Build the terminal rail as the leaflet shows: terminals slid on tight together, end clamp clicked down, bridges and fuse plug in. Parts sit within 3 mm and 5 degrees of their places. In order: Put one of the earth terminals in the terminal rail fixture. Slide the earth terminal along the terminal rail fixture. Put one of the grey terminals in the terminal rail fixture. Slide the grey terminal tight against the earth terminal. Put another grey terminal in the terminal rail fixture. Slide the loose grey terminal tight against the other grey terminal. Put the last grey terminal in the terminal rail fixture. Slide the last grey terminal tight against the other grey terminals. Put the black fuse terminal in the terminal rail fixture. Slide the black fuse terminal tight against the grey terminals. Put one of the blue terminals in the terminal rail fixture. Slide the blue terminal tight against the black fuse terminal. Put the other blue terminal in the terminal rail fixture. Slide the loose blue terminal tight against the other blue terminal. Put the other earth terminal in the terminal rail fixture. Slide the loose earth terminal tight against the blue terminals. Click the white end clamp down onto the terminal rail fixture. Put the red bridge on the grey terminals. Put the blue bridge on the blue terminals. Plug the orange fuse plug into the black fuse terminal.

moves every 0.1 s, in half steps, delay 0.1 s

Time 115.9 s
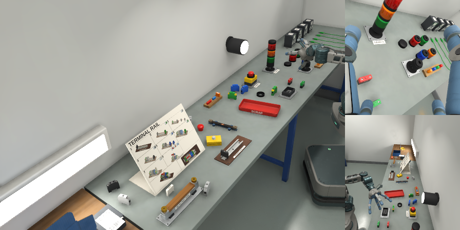C534 R691741758500548588599510495161t500407658i593500658m500593658r407500658e742715665

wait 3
Re502490499
R500502500e504482498
Re504478498
Re504478498
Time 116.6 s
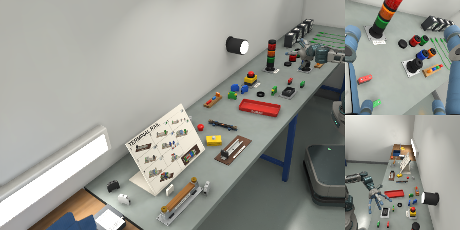C534 R691741758500548588599510495161t500407658i593500658m500593658r407500658e743712665

Re504474498
Re504470498
Re502466499
Re501462497
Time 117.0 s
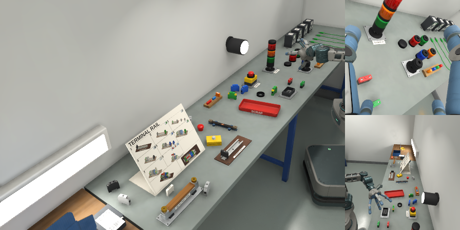C534 R691741758500548588599510495161t500407658i593500658m500593658r407500658e743706664

Re499460498
Re497458499
Re496458502
Re495458503
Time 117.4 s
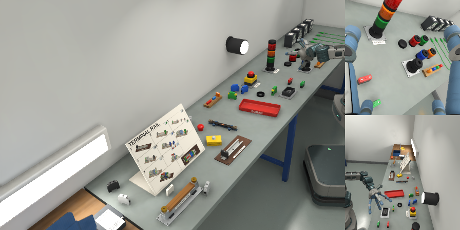C534 R691741758500548588599510495161t500407658i593500658m500593658r407500658e743697664

Re492458502
Re490458503
Re490458503
Re488458504
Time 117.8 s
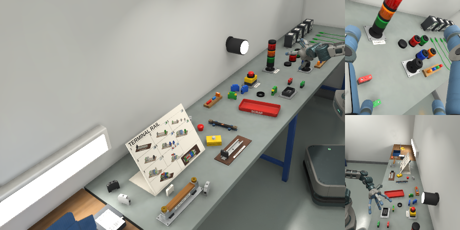C534 R691741758500548588599511495161t500407658i593500658m500593658r407500658e741688665

R500500500e487458505
Re485458506
Re483458507
Re481460508
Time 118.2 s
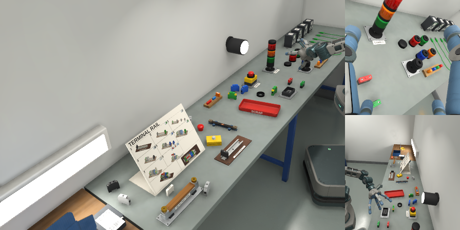C534 R691741758499548588599511495161t500407658i593500658m500593658r407500658e738679666

Re481462508
Re483468507
R501498502e485474506
Re488480504
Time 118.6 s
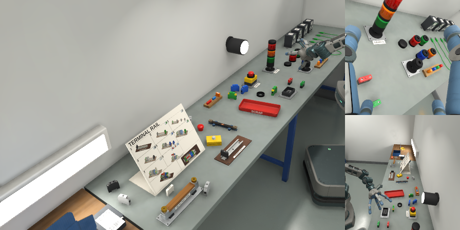C534 R691741758500548588599510495161t500407658i593500658m500593658r407500658e734672667

Re490484503
hold
Re495492503
hold
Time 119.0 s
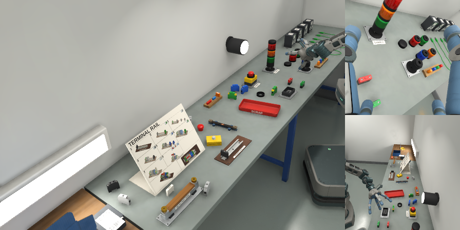C534 R691741758499548588599510495161t500407658i593500658m500593658r407500658e732669668

R500498500
hold
hold
hold
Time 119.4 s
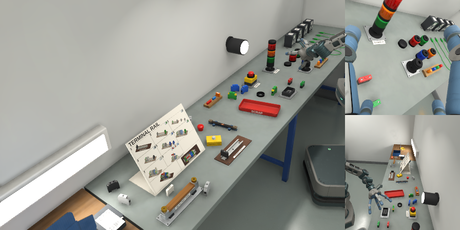C534 R691741758499548587599510495161t500407658i593500658m500593658r407500658e732669668

R511502528489500497500t500508500i492500500m500492500r508500500
R521502561478500493500t500512500i488500500m500488500r512500500
R531502588475494491500t500511500i489500500m500489500r511500500
R537502596476486488500t500511499i490500499m500490499r510500499
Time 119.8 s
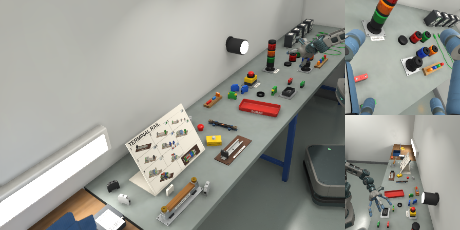C534 R694742769501559581600505495146t500418658i583500658m500583658r417500658e732668671

R545504596481480485500t500511500i489500500m500489500r511500500
R547510597484476483500t500511500i489500500m500489500r511500500
R552522590486474482500t500512500i489500500m500489500r511500500
R559530584489472483500t500511500i489500500m500489500r511500500
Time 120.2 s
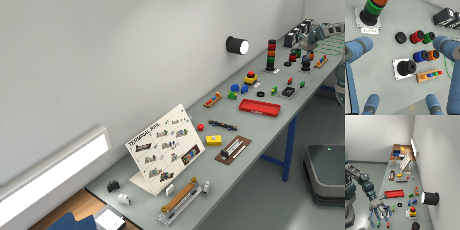C534 R704745788497569573599493511121t500431658i571500658m500571658r429500658e728668681

R561538576491472487500t500511500i489500500m500489500r511500500
R562546569493474490500t500512500i489500500m500489500r511500500
R557546556495478496500t500512500i489500500m500489500r511500500
R547538541497482499500t500512500i489500500m500489500r511500500
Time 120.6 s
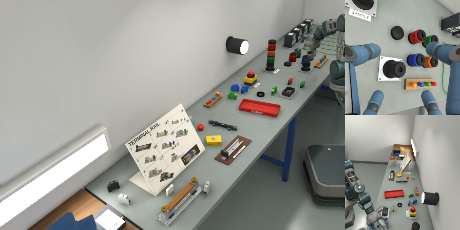C534 R717754803489573567594486530094t500446658i558500658m500558658r442500658e725669697

R527522522t500512500i488500500m500488500r512500500
R510508506t500511500i488500500m500488500r512500500
Rt500506500i488500500m500488500r512500500
Rt500504500i494500500m500494500r506500500
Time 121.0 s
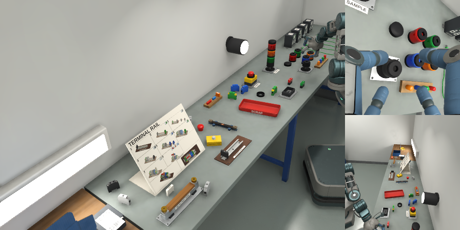C534 R720757806486573567593487534067t500459658i545500658m500545658r455500658e726670702

Rt500501500i498500500m500498500r502500500
Rt500508498i489500497m500489497r511500497 B500500502
Rt500501500i497500500m500497500r503500500 B500500510
Rt500499500i499500500m500499500r501500500 B500500523
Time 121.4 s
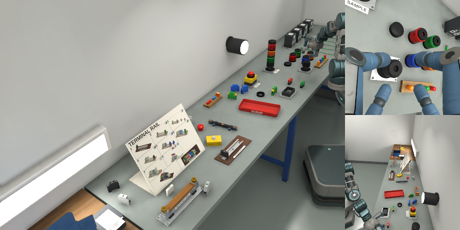C534 R719757805486573566593487535054t500464657i537500657m500537657r463500657e726670701

B501500538
R497500499 B501500549
R497500499 B501500558
B500500565
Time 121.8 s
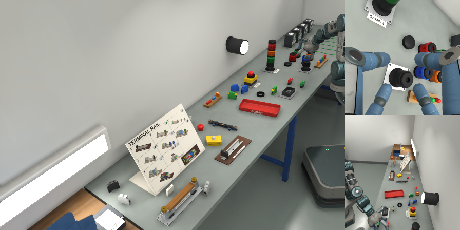C534 R704757795477574564587487548060t500461657i539500657m500539657r461500657e726670694

B501500570
B501500573
B501500573
R500500500 B501500570
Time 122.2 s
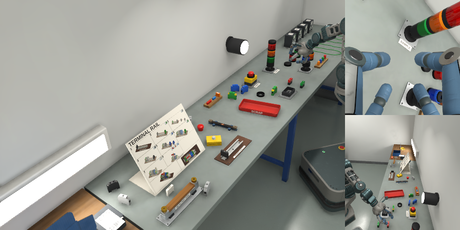C534 R684757776463574557574487566060t500461657i539500657m500539657r461500657e728670682

B501500564
B500500556
B500500547
B501500535
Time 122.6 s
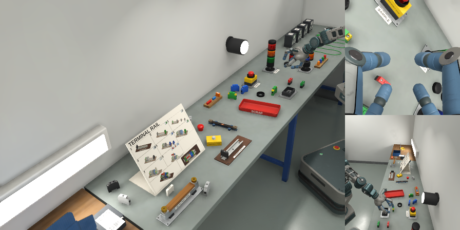C534 R671757758454573549562487578060t500461657i539500657m500539657r461500657e731670673

B501500522
R501500502 B501500510
B506500507
R501500502 B517500516
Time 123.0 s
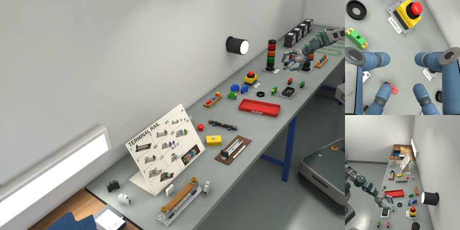C534 R668757753451573547558487580060t500461657i539500657m500539657r461500657e731670671

B531501530
B543502542
B551502549
R498500496 B557503554
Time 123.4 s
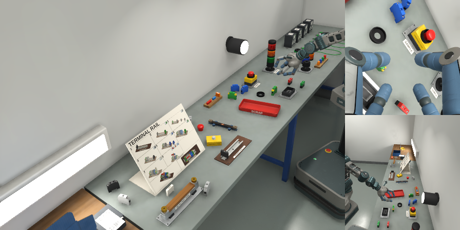C534 R646757730446573541548487587060t500461657i539500657m500539657r461500657e720670656

B560503558
B559503557
B555503552
B549502546
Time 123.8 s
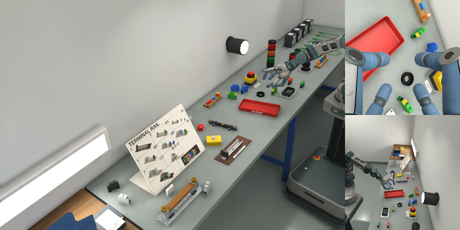C534 R620757692440574531532487594060t500461657i539500657m500539657r461500657e706670633

B540502536
B528501526
B515501513
R503498505
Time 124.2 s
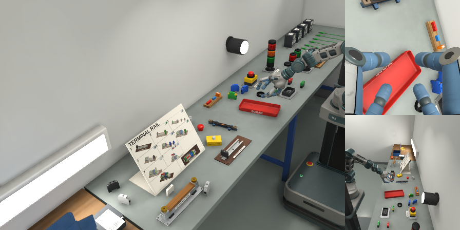C534 R610757672437573526524486596060t500461657i539500657m500539657r461500657e700670620

hold
hold
hold
hold
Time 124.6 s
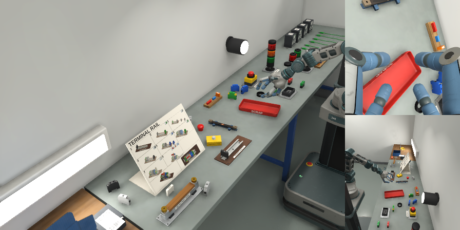C534 R610757672437573526524487596060t500461657i539500657m500539657r461500657e700670620

hold
R488502529503494494500 B500500500
R476502558505486488500
R465502582507482483500
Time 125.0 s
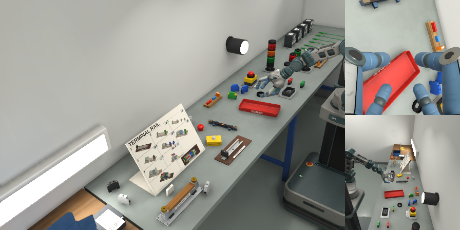C534 R607757681440577524517483597060t500461657i539500657m500539657r461500657e696671624

R464498594508480482500
R461494598511478483500
R461494600513478482500
R461496600513478482500
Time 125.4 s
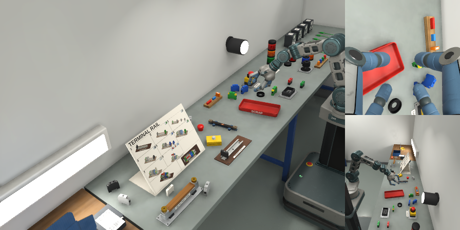C534 R600756699447582522501475597060t500461657i539500657m500539657r461500657e681675638

R460502596512478484500
R456516592514478484500
R454530584515480485500
R458542561510486490500
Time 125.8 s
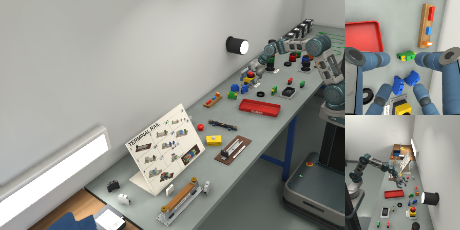C534 R591760718454586522481467592060t500461657i539500657m500539657r461500657e667682654

R468544538507492496500
R481530515
hold
hold
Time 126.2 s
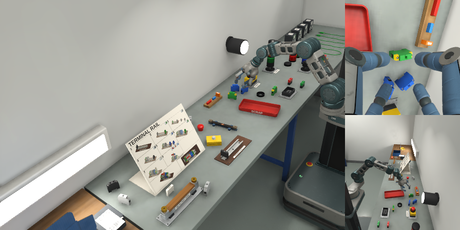C534 R586766724455587522477465591060t500461657i539500657m500539657r461500657e662687659

hold
R492524511500502500500t500505500i495500500m500495500r505500500
R484550525t500511497i483500495m500483495r517500495
R477566533500502500500t500504500i496500500m500496500r504500500e469544535
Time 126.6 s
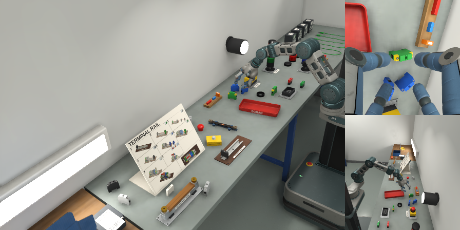C534 R585771726456587523478465591051t500465657i534500657m500534657r466500657e660689662

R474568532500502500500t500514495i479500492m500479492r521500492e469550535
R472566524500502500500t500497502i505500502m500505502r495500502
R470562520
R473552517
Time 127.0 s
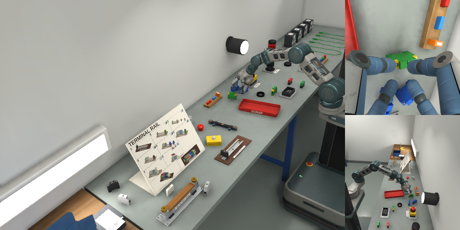C534 R579785732456587523479465591042t500468657i529500656m500529656r471500656e653699669

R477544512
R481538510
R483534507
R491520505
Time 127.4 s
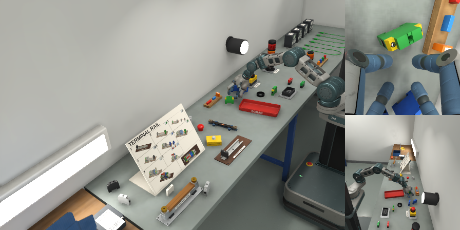C534 R575794734456587523479465591050t500466658i534500657m500534657r466500657e648705673

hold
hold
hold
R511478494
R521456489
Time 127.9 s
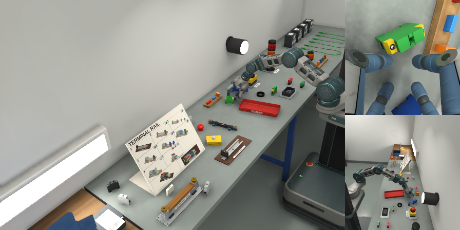C534 R575793734456587523479465591050t500465658i534500657m500534657r466500657e649705673

R527444483500498500500
R527442479499494498500
R522428470496484493500
R516412458496472488500
